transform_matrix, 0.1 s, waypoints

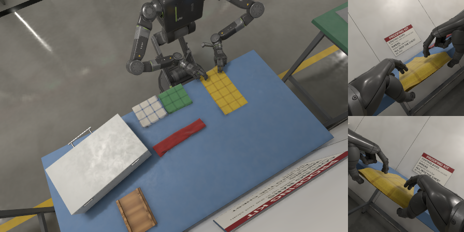R 409 -54 845, 63 32 -71, 67 22 70, 65, tips 15 7 124, 24 87 125, 6 87 125, -10 41 66, -22 39 60. L 408 76 844, 64 -31 -71, -68 21 -71, 65, tips 15 -7 124, 24 -87 125, 6 -87 125, -10 -40 66, -21 -39 60. Base. Camera 1022 -525 2019, -36 13 -92, 47 88 -6
right matrix: -0.378 0.675 0.634 0.409 0.923 0.221 0.316 -0.054 0.073 0.704 -0.706 0.845; gripper: 0.065; thumb: 0.015 0.007 0.124; index: 0.024 0.087 0.125; middle: 0.006 0.087 0.125; ring: -0.010 0.041 0.066; little: -0.022 0.039 0.060
left matrix: -0.371 -0.676 0.637 0.408 -0.926 0.214 -0.312 0.076 0.075 -0.705 -0.705 0.844; gripper: 0.065; thumb: 0.015 -0.007 0.124; index: 0.024 -0.087 0.125; middle: 0.006 -0.087 0.125; ring: -0.010 -0.040 0.066; little: -0.021 -0.039 0.060
base: 0.000 0.000 0.000

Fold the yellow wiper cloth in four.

right matrix: -0.378 0.674 0.635 0.412 0.923 0.220 0.316 -0.054 0.073 0.705 -0.705 0.845; gripper: 0.059; thumb: 0.015 0.011 0.124; index: 0.024 0.085 0.125; middle: 0.006 0.084 0.125; ring: -0.010 0.040 0.066; little: -0.021 0.039 0.060
left matrix: -0.367 -0.682 0.633 0.411 -0.927 0.213 -0.308 0.076 0.075 -0.700 -0.710 0.844; gripper: 0.059; thumb: 0.015 -0.011 0.124; index: 0.024 -0.084 0.125; middle: 0.006 -0.084 0.125; ring: -0.010 -0.040 0.064
